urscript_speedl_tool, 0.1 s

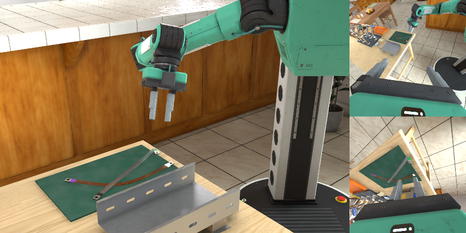R -40 418 997, -11 89 -43, 93 25 26, 32. L 503 124 807, -78 59 19, 46 34 82, 110. Camera 526, 0 39 92, 100 0 0

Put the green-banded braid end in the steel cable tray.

speedl(in_tool([0.069, -0.015, 0.170, -0.71, 1.08, -0.02]), a=5) # right
rq_move(182) # right
speedl(in_tool([0.000, 0.000, -0.001, 0.00, 0.00, 0.00]), a=5) # left
rq_move(0) # left
